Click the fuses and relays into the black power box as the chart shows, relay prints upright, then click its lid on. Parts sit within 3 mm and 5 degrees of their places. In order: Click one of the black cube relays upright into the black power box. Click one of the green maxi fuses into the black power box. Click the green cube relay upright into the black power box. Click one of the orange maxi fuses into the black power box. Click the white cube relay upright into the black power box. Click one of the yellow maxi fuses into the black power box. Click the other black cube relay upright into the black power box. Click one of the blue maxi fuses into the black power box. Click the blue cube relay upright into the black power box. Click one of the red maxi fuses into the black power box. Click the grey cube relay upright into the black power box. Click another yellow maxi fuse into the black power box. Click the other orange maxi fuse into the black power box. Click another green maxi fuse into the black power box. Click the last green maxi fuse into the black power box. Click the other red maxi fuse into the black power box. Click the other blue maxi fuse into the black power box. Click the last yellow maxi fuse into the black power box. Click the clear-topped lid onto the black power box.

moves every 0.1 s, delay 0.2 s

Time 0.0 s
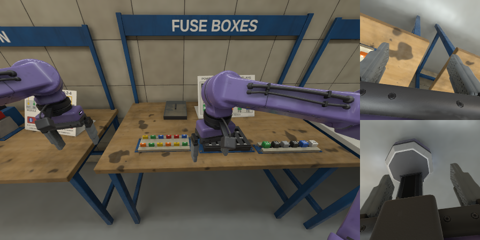C535 R525586317500600500597500525094e602539286 L416582324500600500403500475094e401528241 E487534

hold
R500498500 L500498500
R500492500e500493500 L500493500e500493500
R500484500e500484500 L500484500e500484500
R500476500e500476500 L500476500e500476500
R500470499e499471499 L500469499e501472500
R500467499e499470498 L500467499e502471500
R500469500e499471499 L500469500e501472500
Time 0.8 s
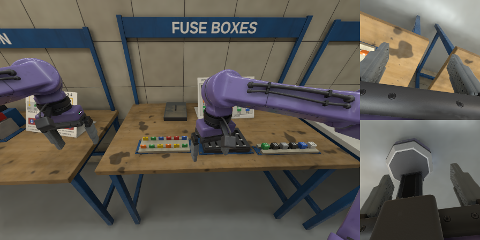C535 R525586317500600500597500525094e602539285 L416582324500600500403500475094e401528241 E487534

R500472500e500473500 L500472500e500473500
R500473500e500473500 L500473500e500473500
R500474500e500474500 L500474500e500473500
R500474500e500474500 L500474500e500474500
R500475500e500475500 L500475500e500474500
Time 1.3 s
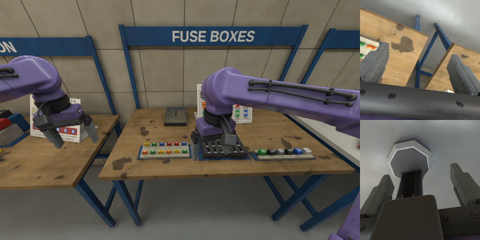C535 R525584317500600500597500525094e602538285 L416580324500600500403500475094e402528241 E487534

R500475500e500475500 L500475500e500474500
R500476500e501475501 L500476500e499475500
R500481500e501477502 L500481500e498476500
L500488500e498484500
R500496500
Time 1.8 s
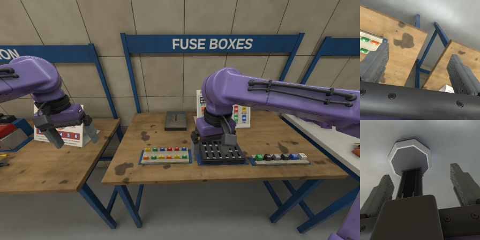C535 R525584317500600500597500525094e602539285 L416581324500600500403500475094e402528241 E487534

R500499500
L500500500
hold
hold
hold
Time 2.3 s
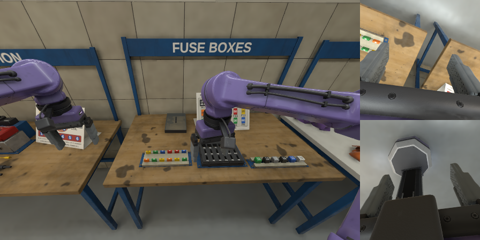C535 R525586317500600500597500525094e602539285 L416582324500600500403500475094e401528241 E487534

B500500496
B500500488
B500500477
R502500500 B500500466
L502499501 B500500456
B500500447
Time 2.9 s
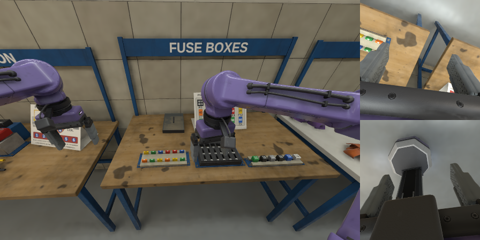C535 R525586317500600500597500525094e603539286 L416582324500600500403500475094e402528241 E487534

L502500501 B500500439
B500500431
L501500500 B500500425
R501500499 B500500421
L501499500 B500500417
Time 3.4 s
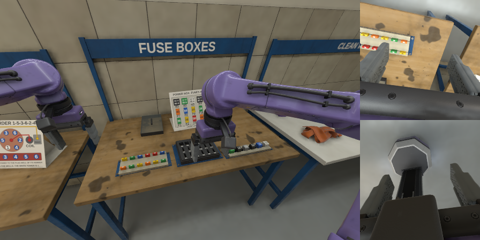C535 R525586317500600500597500525094e603539285 L416582324500600500403500475094e402528241 E487534

L501499500 B500500415
B500500414
R501499500 B500500414
B500500416
B500500419
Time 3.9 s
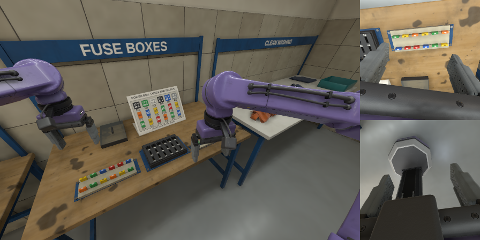C535 R525586317500600500597500525094e603539285 L416582324500600500403500475094e402528241 E487534

B500500424
R499500499 B500500430
B500500437
L499500499 B500500445
B500500454
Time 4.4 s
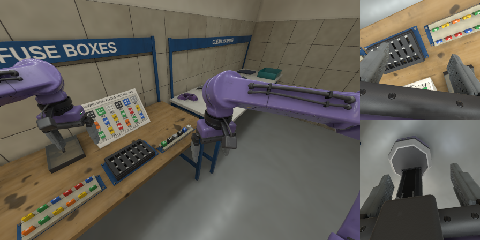C535 R525586317500600500597500525094e602539285 L416582324500600500403500475094e401528242 E487534

R499499500 B500500464
L499500499 B500500474
L498500499 B500500485
R498500500 B502500494
L498500499 B509500500
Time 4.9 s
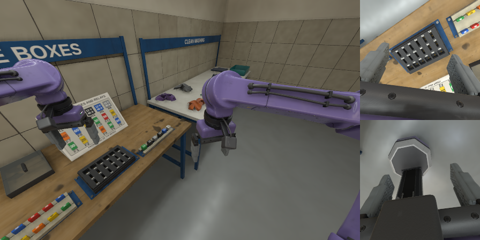C535 R525586317500600500597500525094e602539285 L416582324500600500403500475094e401528241 E487534

B520500501
B532500501
B544500500
B554500500
B561500500
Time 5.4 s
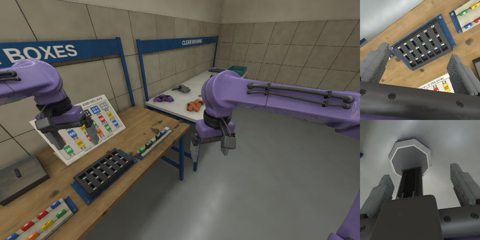C534 R525586317500600501597500525094e602539287 L416582324500600501403500475094e401528243 E487534

B566500501
B569500501
B570500500
B568500500
B564500500
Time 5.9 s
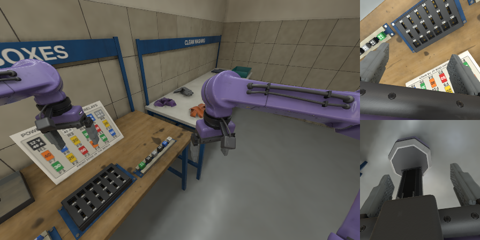C535 R525586317500600500597500525094e602539286 L416582324500600500403500475094e401528241 E487534

B557500500
B548500500
B537500500
B525500500
B513500500
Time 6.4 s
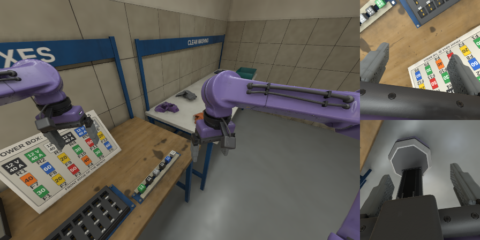C535 R525586317500600500597500525094e602539284 L416582324500600500403500475094e402528240 E487534

B504500504
B500500514
B499500527
L498500499 B499500540
R497500501 B500500551
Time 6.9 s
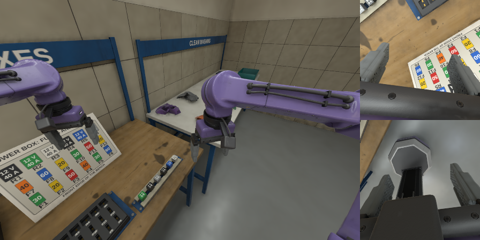C535 R525586317500600500597500525094e602539285 L416582324500600500403500475094e401528241 E487534

B500500562
L498500499 B500500570
B500500576
L499499498 B500500580
R499500500 B500500583
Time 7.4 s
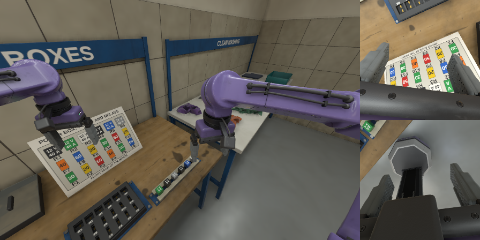C535 R524586317500600500597500525094e602539285 L416582324500600500403500475094e401528241 E487534

B500500583
B500500580
B500500575
B500500568
B500500560
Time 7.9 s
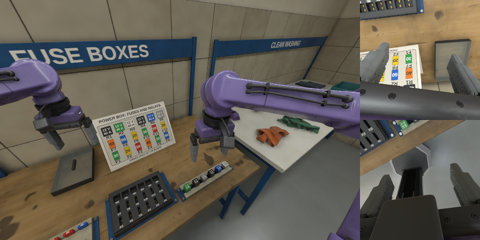C535 R524586317500600500597500525094e602539285 L415582324500600500403500475094e401528241 E487534

B500500550
R502500500 L501500501 B500500538
L502500501 B500500525
B500500512
R502500500 L503500501
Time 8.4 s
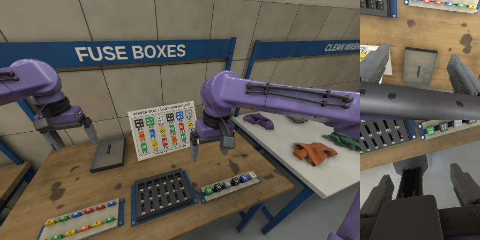C535 R524586317500600500597500525094e602539286 L415582324500600500403500475094e401528241 E487534

R502500500
hold
hold
hold
E505502
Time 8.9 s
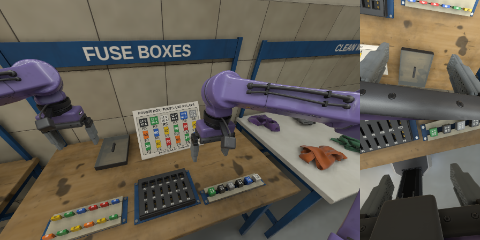C535 R525586317500600500597500525094e602539285 L416582324500600500403500475094e401528241 E487534

E526512
E558527
E591542
E612551
E613551
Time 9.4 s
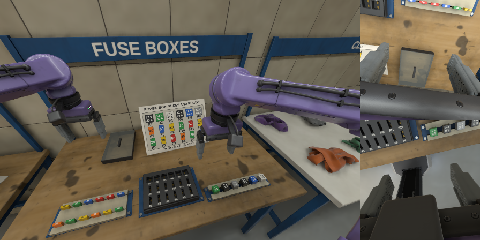C537 R532585315500600500599500517094e607538277 L424581331500600500401500483094e403527249 E491537

E593542
E559527
hold
hold
hold
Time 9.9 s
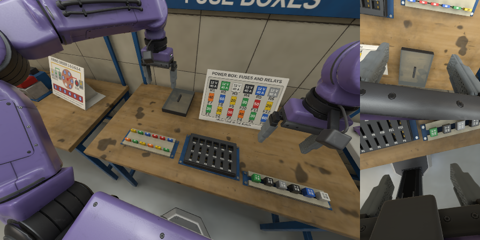C550 R572579291500600500594500467094e619532222 L486576357500600500406500533094e428522297 E520550

hold
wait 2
R510501497500500500460 L495500498500505500460
R521505494500499500460 L489500495500512500460
R538517489500498500460 L477502490500524500460
R549533486500498500474 L468504485500534500468
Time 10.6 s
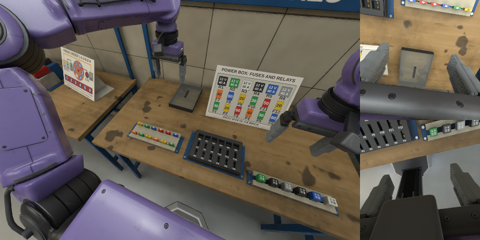C551 R575579288500600500593500463094e619532217 L490575358500600500407500538082e430521300 E522551

R550552486500498500500e526548475 L460508482500541500500e450523496
R543566488e524552479 L457512481500544500500e446530496
R531576491e519549485 L455519482500546500500e446537496
R522580494500499499500e514542489 L455527482500547501500e447547497
R515583496e509535494 L455538482499546501500e449559498
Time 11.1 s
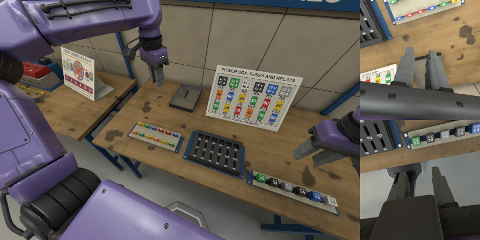C551 R593594284499600500594501466038e628548208 L477577352501600500435500576022e413528298 E522551

R510582497e507529498 L456548481499545501500e452567495
R506576498e505523502 L459558483499541501500
R503566498 L464566485500536501500
R501549499 L472572488500529501500
R500533499 L479575490500522501500
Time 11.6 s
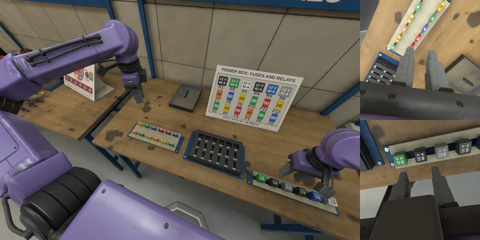C551 R600628282500600500594500466038e632562205 L459594344501600500496500600022e391552295 E522551

R500517500 L485576493500516501500
L489575495500511500500
L493568496500507500500
R500500500500499500500 L496558497500504500500
L498542499
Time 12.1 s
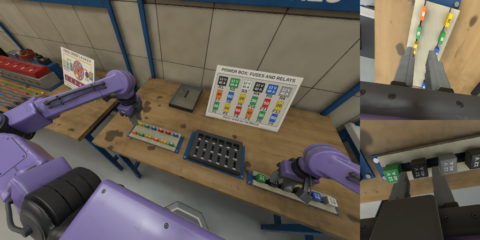C551 R600642281500600500594500467038e633565207 L449625340500600500529500596022e383574289 E522551

L499528500
L500515501
hold
R500500500
hold
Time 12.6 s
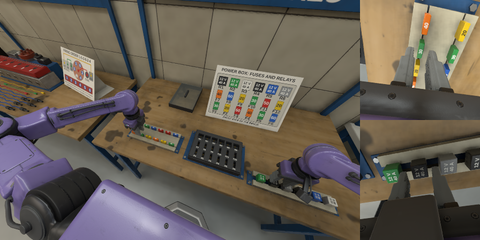C551 R600642281500600500595500467038e633565207 L448643340500600500533500594022e383576289 E522551

hold
R500507500
R500513500
R499519500
R499520500
R500516500
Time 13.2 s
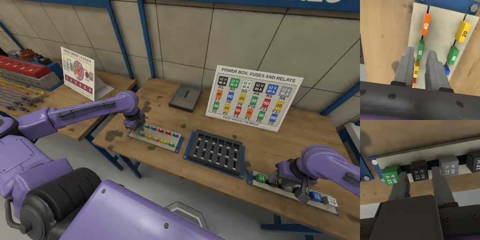C551 R601645282500600500595500467038e633565208 L448644340500600500533500595022e383576289 E522551

R500509500
R500503500
R500501500500501500462
R500500500
hold
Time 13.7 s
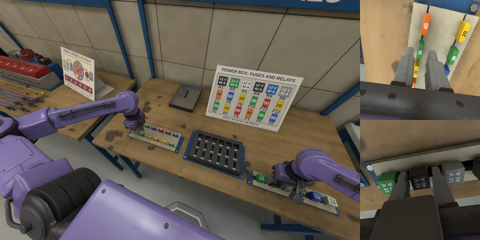C551 R600650282500600500595500467038e633566210 L448644340500600500532500595022e383576289 E522551

hold
R500498500
R500491500
R498480501
R491465506500505500500
R481456514500512500500e496481514
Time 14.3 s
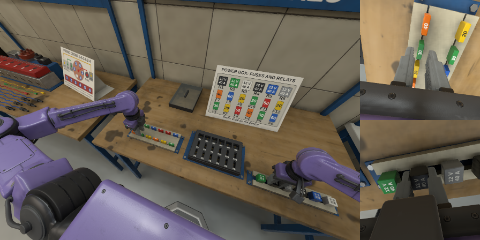C551 R600649282500600500594500467027e633566210 L448644340500600500533500595022e383576289 E522551

R465461527500522500500e492470536
R452474539500530500500e484464559
R442488547500536501500e475463573
R438496549500538501500e467469576
R437499549501539501500e459474573
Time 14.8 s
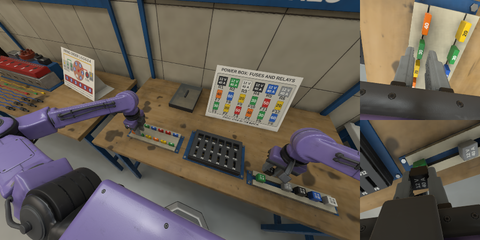C551 R588634291501600500582499443027e630557220 L448644340500600500532500595022e383576289 E522551

R437500549501539501500e453479569
R437500549501540500500e447483563
R437500549501540501500e443489558
R437500550501539500500e439494552
R437500549502539501500
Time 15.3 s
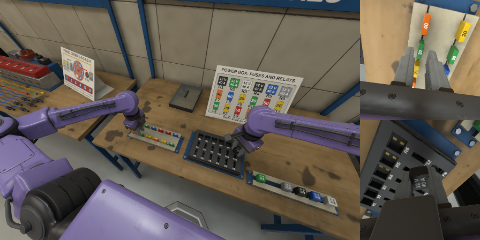C551 R561634312501600499537499407027e612545250 L448644340500600500533500595022e383576289 E522551

R440501547501537500500e429495539
R444503543501535501500e424494531
R454507537501529500500e429496522
R464511529502523500500e444504516
R479513519502514500500e466508511
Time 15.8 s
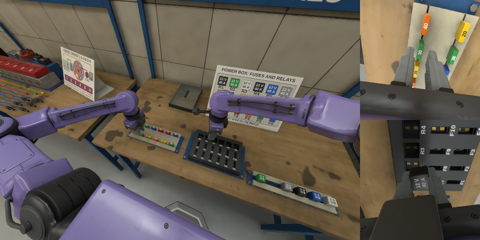C551 R536634331500600498483498401027e583542270 L448644340500600500533500595022e383576289 E522551

R491513510
R499509504
hold
hold
hold
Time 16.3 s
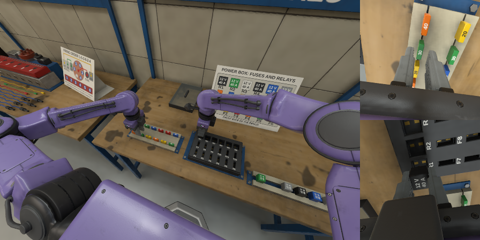C551 R528639337500600500467500405027e568545274 L448644340500600500533500595022e383576289 E522551

R501507499
R502513499
R502517498
R501516500 L500501500
R500516500 L500506500
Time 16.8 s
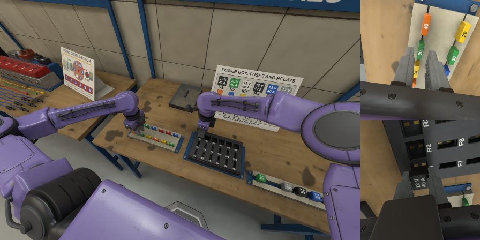C551 R528642337500600500467500405027e568546275 L448644340500600500533500595022e383576289 E522551

R500518500 L500512500
R500516500 L501516501
R500513500 L501516502
R500504500 L500513502
R500499500 L500508501
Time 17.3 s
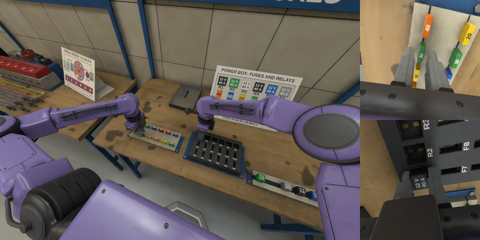C551 R528646338500600501467501406027e567548277 L449648340500600500533500595022e383575291 E522551

R501498500
hold
hold
hold
hold
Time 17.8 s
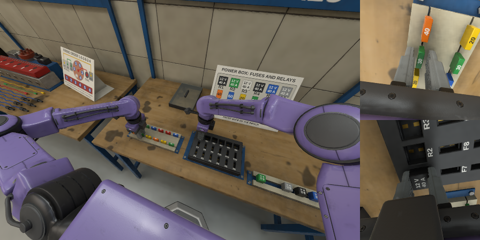C551 R528646336500600500467500405027e567547275 L448650340500600500533500595022e384575290 E522551

R500498500500500500511 L500500500500501500478
hold
hold
hold
R500499500 L500498500
R501490499e505496498 L501491500
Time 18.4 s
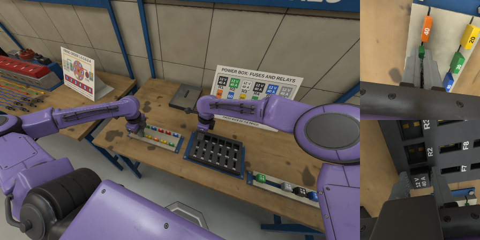C551 R528645337500600500467500405038e567547276 L448650340500600500533500594008e384575291 E522551

R504481496500497500500 L502480499
R520477483500486500500 L511465496500506500500
R538480467500472500500e545474477 L522455491500513500500
R554486454500461500500e562475468 L542460485500526500500
R561493447500455500500e569483462 L558473479500536501500
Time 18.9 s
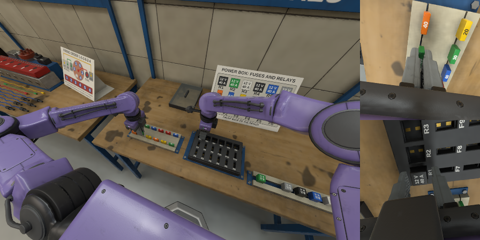C551 R532640334500600500475500403038e570544274 L450643339500600500536500593008e384575289 E522551

R563498444499452500500e570491457 L570487475500543501500
R563501444499452500500e569499452 L573495473500545500500
R562501444499452500500e567505447 L574499472499546499500
R562501444499452500500e564511440 L574500472499546498500e563477539
R562501444499452499500e560518434 L574501472499547498500e566485535
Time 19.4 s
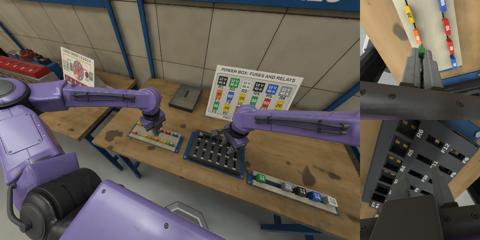C551 R557637312500600501540501408038e598537258 L475633331498600501580501561008e396556304 E522551

R561503446499453499500e553525429 L574501472499546498500e568493530
R554509451499458499500e543529434 L571502473500544499500e567497525
R544516460499465499500e531530446 L566503475500541499500e564503520
R529520473499477499500 L555507480500535498500
R515519486 L543512485499527498500
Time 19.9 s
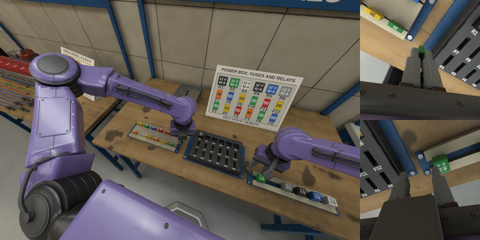C551 R583638291499600501588501453038e623544230 L506634319499600500600501498008e425549319 E522551

R505513495499496499500 L526514492499517498500
L513514496
L504509499
hold
hold
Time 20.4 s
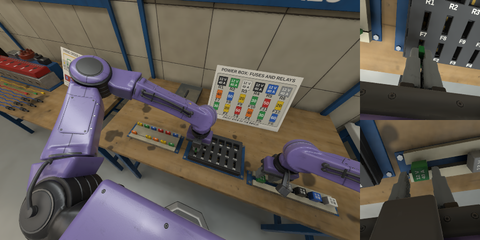C551 R588644286500600500594500467038e628551222 L520638314500600500594500467008e442552323 E522551

hold
hold
L500508500
L500514500
L500518500
L500516500
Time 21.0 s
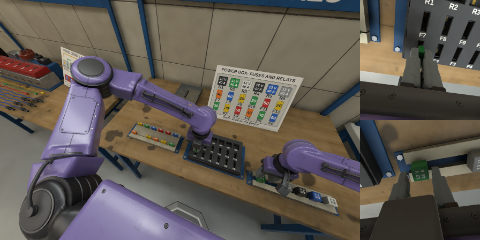C551 R588644286500600500594500467038e628551222 L520639314501600500594499467008e443553324 E522551

L500516500
R500502500 L500516500e504511503
R500511500 L500515500e502511503
R501520501 L500513500
R501520502 L500504501
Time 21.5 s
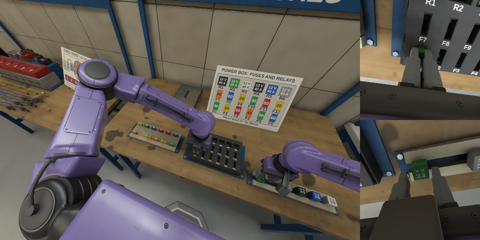C551 R589644286500600501594500467038e629551223 L521645315501600501594500467008e445556325 E522551

R501513501 L500499501500500500500
hold
hold
hold
R500499500500500500462 L500499500501500500514
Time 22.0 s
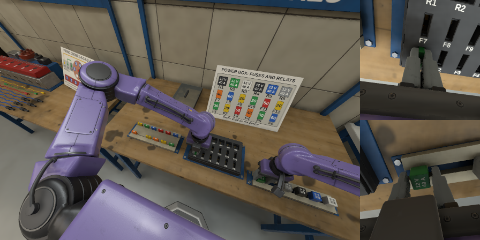C551 R588650286500600500594500467038e628553225 L520646314500600500594500467008e444557325 E522551

hold
L500499500
hold
R500499500 L500498500
R500492500 L499491500500499500500
